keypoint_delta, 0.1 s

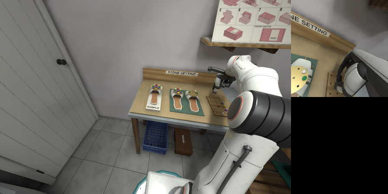R 530 446 611, 0 100 0, 55 0 83, 0, tips 24 51 155, 26 77 157, 9 63 93, -14 60 83, -31 58 75. Base. Camera 1364, 0 64 77, 100 0 0

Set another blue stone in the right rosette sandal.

R455494499499499498499499498t501503499i500496498m500501499r500500499l500500500 B500500500
